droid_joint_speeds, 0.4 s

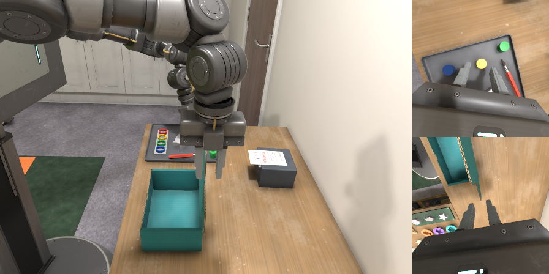R joints 116 3 -130 60 -69 41 -140, 658 -147 276, 0 0 -100, 96 27 0, 26. L joints 50 56 -57 111 -72 -34 -64, 536 344 61, 42 -10 -90, -22 -97 0, 44. Torso joints 775. Base. Camera 738 -607 644, -16 83 -53, 97 22 5

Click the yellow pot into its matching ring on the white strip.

[0.00, 0.00, 0.00, 0.01, 0.00, 0.00, 0.00, 0.76, -0.10, -0.09, -0.03, -0.22, 0.23, -0.06, -0.26, 0.60, 0.000, 0.000, 0.000, 0.000]
